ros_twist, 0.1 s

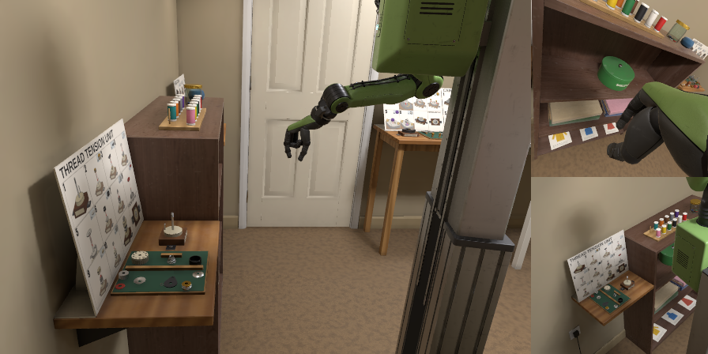R 304 -316 174, 6 6 -100, 89 -46 3, 14, tips 15 26 124, 15 67 126, 6 44 74, -10 40 66. Base. Camera 213 863 516, 15 -93 -34, -98 -17 4

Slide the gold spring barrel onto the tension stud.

twist: {linear: {x: 0.002, y: 0.003, z: 0.001}, angular: {x: 0.00, y: 0.00, z: 0.00}}
gripper: {position: 0.015}
thumb: {thumb_x: 0.000, thumb_y: 0.000, thumb_z: 0.000}
index: {index_x: 0.000, index_y: 0.000, index_z: 0.000}
middle: {middle_x: 0.000, middle_y: 0.000, middle_z: 0.000}
ring: {ring_x: 0.000, ring_y: 0.000, ring_z: 0.000}
cmd_vel: {linear: {x: -0.003, y: 0.000}, angular: {z: 0.54}}
